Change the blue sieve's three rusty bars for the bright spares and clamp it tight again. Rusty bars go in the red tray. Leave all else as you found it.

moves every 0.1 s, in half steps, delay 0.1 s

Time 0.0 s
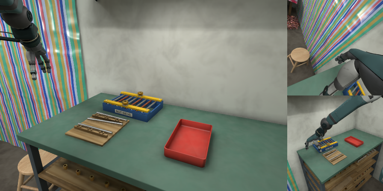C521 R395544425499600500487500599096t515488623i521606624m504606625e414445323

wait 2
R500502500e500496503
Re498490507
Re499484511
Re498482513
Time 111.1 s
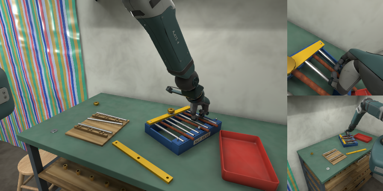C521 R557590411504600504580495560000t518535606i519556608m506544571e487475352

R509494489498500499500t501510495i502491495m500500497
R511494486
R511496483498500499500t501511494i501489494m500500497
R511492483498500499500
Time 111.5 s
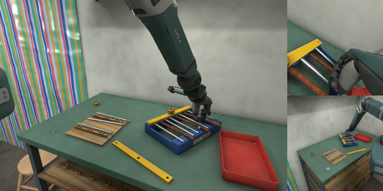C521 R559589409505600503580495560000t518536606i519556608m506544568e488474351

R510490488498500499500
R506492492m500500497
hold
hold
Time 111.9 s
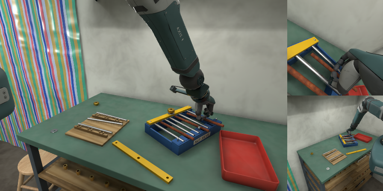C521 R561588407505600502580495560000t518536606i519556609m506544564e488473350

hold
R500474500
R501450498
R504434493500504503500
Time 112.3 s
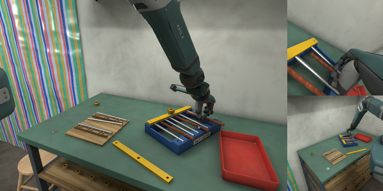C521 R561585407505600502580494560000t518536606i519556609m506544563e488472350

R507436479501510506500
R517454457503518513500
R527476436504528517500
R530492426505532519500
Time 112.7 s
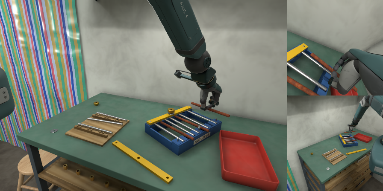C521 R563574401500600503585499552000t518536606i519556609m506544563e487461347

R531498425505532519500
R531498425503532518500
R531498425503534518500
R530500423503534518500
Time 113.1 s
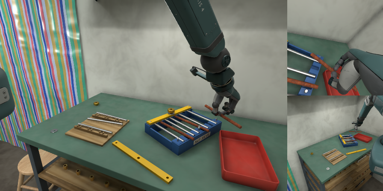C521 R569574386488599508595509531000t518536606i519556609m506544563e491460340

R530502423504534517500
R528510425504534517500
R526522431503532515500
R517544454502520510500
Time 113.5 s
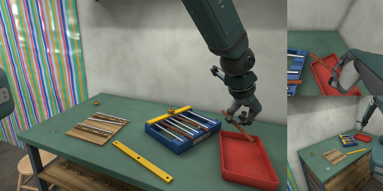C521 R574575371478596515597521508000t518536606i519556609m506544563e495461333

R508554478502510504500
R502540494
R500514497500500500500
R500500497
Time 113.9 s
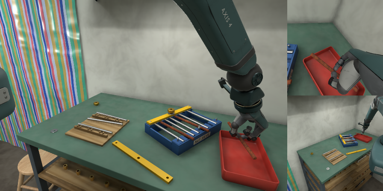C521 R576584367476595518597524501000t518536606i519556609m506544563e498469330

hold
R500504500
R500522503
R500544503
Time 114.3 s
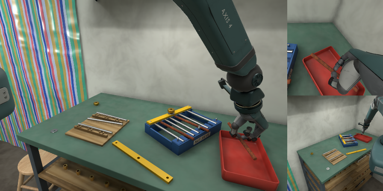C521 R576584367476596517597524501000t518536606i519556609m506544563e498469330

R499554502
R499550502
R500538500
R500526500
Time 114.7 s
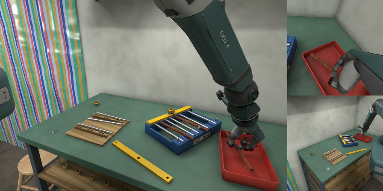C521 R575595367476595517597524502000t518536606i519556609m506544563e499477331

R500514500
hold
hold
hold
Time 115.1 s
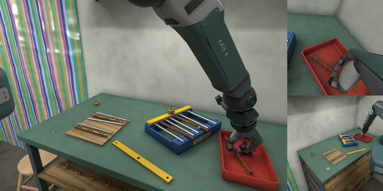C521 R575597367476595517597524502000t518536606i519556609m506544563e500481331

Rt500506497i501494497
Rt501500500i500499500
Rt500498500i500502500
Rt500495501i499505499
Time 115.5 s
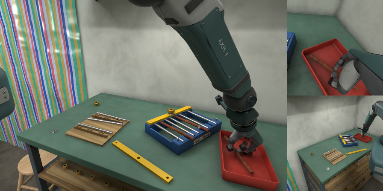C521 R575597367476595517597524502000t518535606i518556609m506544563e500480331

Rt500494501i499508499m500500503
Rt500497500m500500506
Ri500503500m500499507
Rm500500506
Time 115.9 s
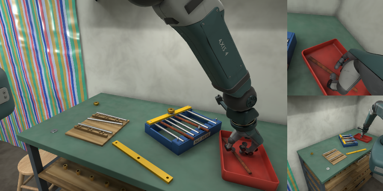C521 R575597367476596517597524502008t518530607i518563608m506544567e500480331

R500486500m500500505
R500458500m500500504
R499430502500498500500
R496414505498496499500
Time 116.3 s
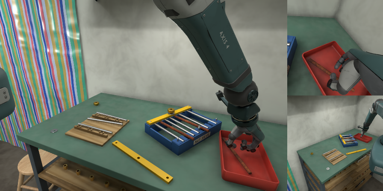C521 R576592367476596518597524502007t518531606i518563608m506543573e499477331

R486418517498490496500
R471430535498482490500
R456452550497474487500t500502499i500498499
R450476557496468483500t500505498i500495498m500500498
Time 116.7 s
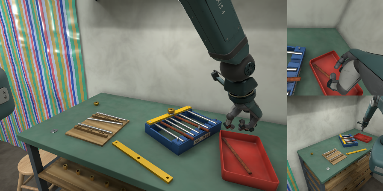C521 R572576372480597514598519511007t518531606i518563608m506543574e496462332

R448492563496466483500t500502499i500498499m500501500
R448500563496466483500t500505498i501495498m500500498
R448500563497468482500t500499500i500499500m500500501
R445500563497468482500t501503499i501496499m500500498
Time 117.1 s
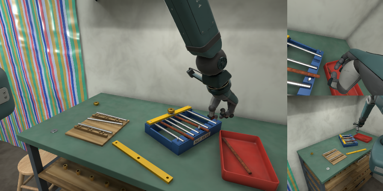C521 R562575384489599507594508533001t518535605i519559606m506543573e490455338

R446502565497468482500t500498502i500502502m500500502
R446506562497468482500
R455522551497474485500i499503501
R473544532499484492500
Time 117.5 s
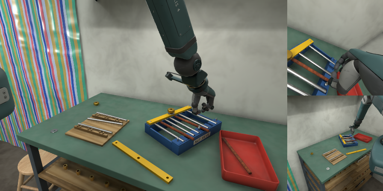C521 R552575396501600504584497554002t518534606i519560608m506543574e485454344

R487548515501494496500
R495526506501498498500
hold
hold
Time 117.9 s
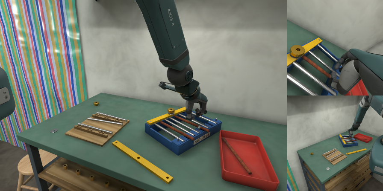C521 R549582399504600504582494558003t518534606i518561608m507543574e485459348

hold
R493514512500498500500
R485528521500496500500
R484534523500496500500
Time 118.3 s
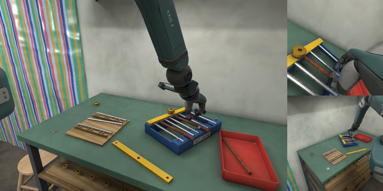C521 R548584400504600504581495558003t518534606i518561608m507543574e485459349

R489530517500496500500
R495524509
R497518503
R499510502
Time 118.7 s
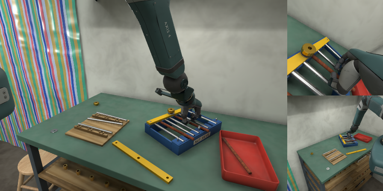C521 R546590403504600504580495560003t518534606i518561608m507543574e485465351

hold
Rt500505500i501495500
hold
Rt500502500
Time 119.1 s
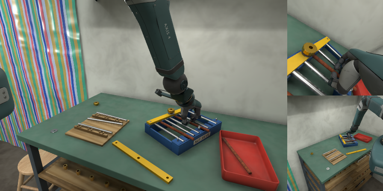C521 R546590403504600504580495560001t517535606i519558608m507543574e485466351

Rt500498500i500495500
Rt500500499i500498499
Rt501505497i501495497m500500497
Rt502510495i502493495
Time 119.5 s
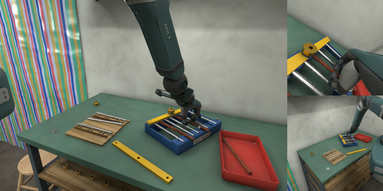C521 R546590403504600504580494560000t517535606i519555608m507543574e485466351

R500502497t502511495i502492495m500500497
Rt501512494i501490494m500500497
R501498498m500500497
R503496497m500500497
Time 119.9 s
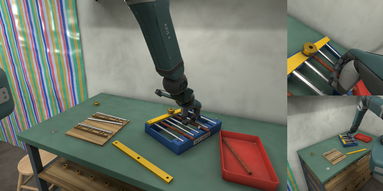C521 R546590403504600504580494560000t517535607i519556608m507543570e485466351

R506494492m500500497
R509494489498500499500
R510496485m500500497
R511496483498500499500
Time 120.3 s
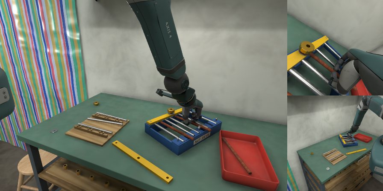C521 R547590402504600503580494560000t517536607i519556608m507543567e486465351

R511492483498500499500m500500497
R510490488498500499500
R506492492
Rm500501499
